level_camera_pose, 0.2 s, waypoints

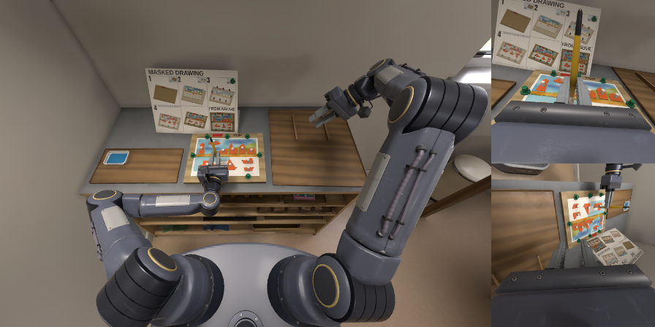R 246 496 515, -64 77 -1, -77 -64 0, 28. L -123 657 485, -1 9 100, 100 -7 1, 11. Base. Head 0 56. Camera 768, 0 83 56, 100 0 0
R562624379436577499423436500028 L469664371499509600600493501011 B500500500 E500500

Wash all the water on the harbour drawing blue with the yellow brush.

L469665371499509600600493501000
